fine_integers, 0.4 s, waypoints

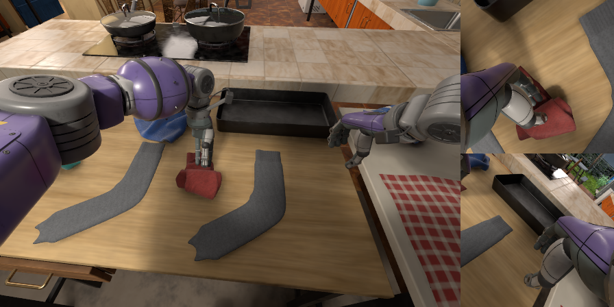R 479 -259 952, 0 0 -100, 98 19 0, 50, tips 15 15 124, 21 79 125, 4 80 125, -13 80 122. L 532 70 851, -76 1 -65, -65 0 76, 22, tips 15 -29 125, 21 -66 126, 4 -65 125, -13 -66 121. Base. Head 0 49. Camera 167 0 1304, 66 0 -75, 0 -100 0
47920,-25917,95239,20021,24210,-2,4976,1509,1458,12400,2085,7899,12531,386,7970,12495,-1264,8035,12177,53156,6985,85075,17076,-17215,-7941,2176,1511,-2867,12454,2084,-6561,12556,417,-6525,12531,-1277,-6576,12118,0,0,0,14,8497

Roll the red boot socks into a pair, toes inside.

47914,-25909,95228,20032,24187,-6,4964,1534,1424,12392,2082,7919,12533,382,7957,12491,-1268,8076,12174,53517,6999,86335,18060,-18898,-6357,2183,1518,-2870,12471,2083,-6615,12563,419,-6531,12528,-1281,-6582,12115,0,3,0,24,8491
